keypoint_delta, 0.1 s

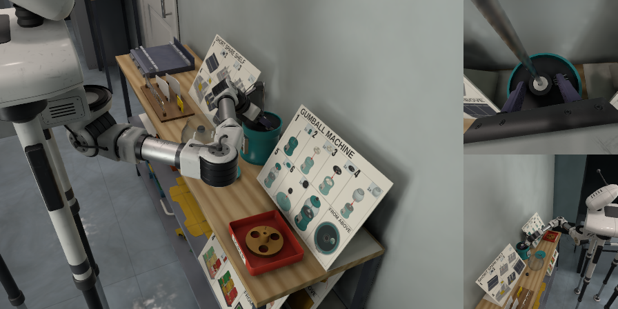R 109 761 1216, 58 71 40, 57 0 -82, 62. Camera 909, 0 60 80, 100 0 0

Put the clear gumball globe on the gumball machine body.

R500497500
